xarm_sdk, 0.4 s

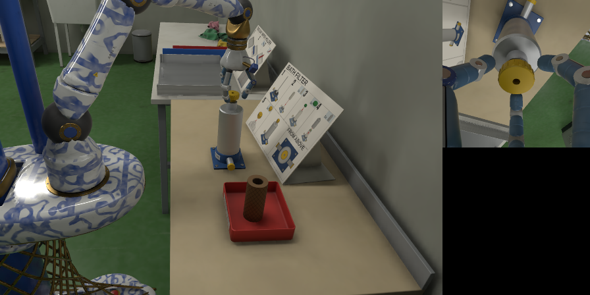R 514 202 249, 0 0 -100, -99 13 0, 57, tips 0 -36 146, 31 19 146, -32 19 147. Base. Camera 271 -787 691, 18 82 -54, 98 -18 6
arm.set_servo_cartesian([514.2, 201.8, 249.2, -179.7, 0.1, -97.3])
arm.set_gripper_position(341)
arm.move_thumb(0.0, -36.2, 146.5)
arm.move_index(31.3, 18.7, 146.4)
arm.move_middle(-32.0, 18.6, 146.5)
base.move(0.0, 0.0, 0.0)

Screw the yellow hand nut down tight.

arm.set_servo_cartesian([514.0, 202.1, 247.8, -179.7, 0.0, -63.3])
arm.move_thumb(0.0, -36.6, 146.4)
arm.move_index(31.8, 18.3, 146.5)
arm.move_middle(-32.7, 19.3, 146.2)
base.move(0.1, 0.0, 0.0)
